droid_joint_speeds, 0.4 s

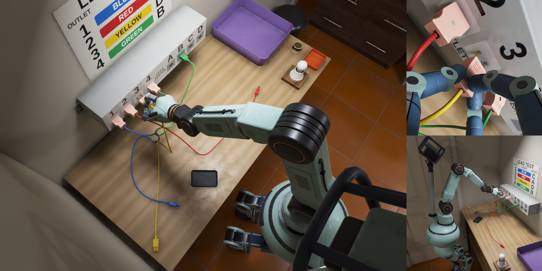R joints 12 12 118 17 -18 49, 584 -159 1054, 81 -29 -52, -4 -90 44, 10, tips 0 -18 146, 1 1 138, -17 10 146. Torso joints 242. Base. Camera 267 280 1978, 9 -38 -92, -94 -33 4

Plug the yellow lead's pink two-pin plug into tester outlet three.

[0.01, 0.05, -0.09, 0.02, 0.04, -0.02, 1.00, 0.000, 0.000, 0.000, 0.000, 0.000, 0.000, 0.000, 0.000, 0.000, 0.000, 0.000, 0.000, 0.000]
